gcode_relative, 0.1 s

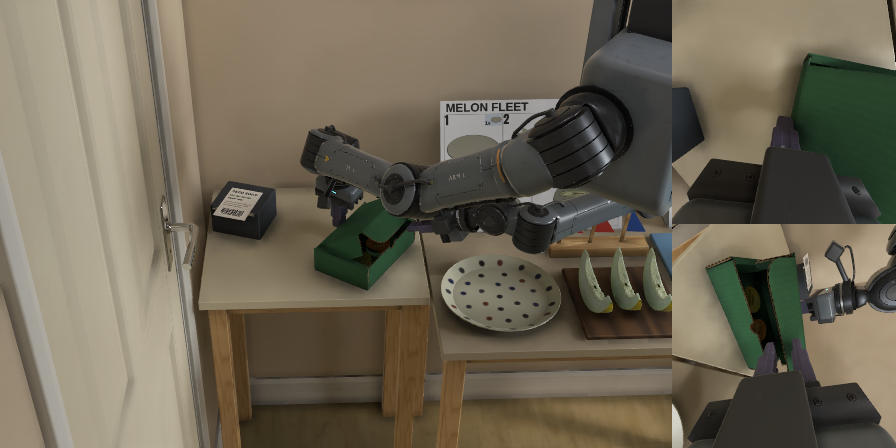R 439 35 126, 91 7 -41, 41 3 91, 24. L 616 58 63, 10 -13 -99, -99 -9 -9, 0. Base. Camera -411 1426 1289, 49 -65 -59, -80 -60 0

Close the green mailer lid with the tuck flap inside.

T1 G91 G1 X1.9 Y0.6 Z-3.8
